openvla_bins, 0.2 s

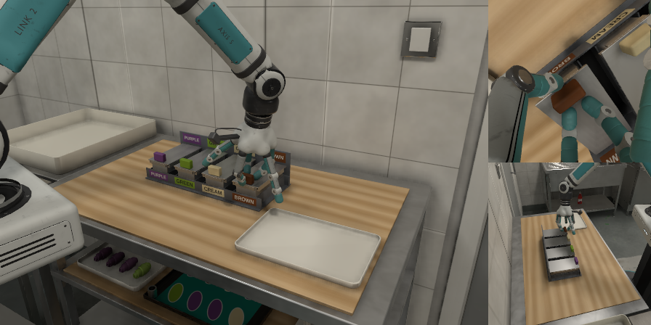R 10 32 973, -13 81 57, 53 -43 73, 29, tips 0 -25 146, 103 -34 137, 13 17 147, -13 17 146, -103 -34 137. Base. Camera 492, -2 -92 -39

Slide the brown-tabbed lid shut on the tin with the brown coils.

128 116 123 128 128 128 64 128 124 128 131 127 126 131 132 128 125 132 128 124 127 125 128 128 128
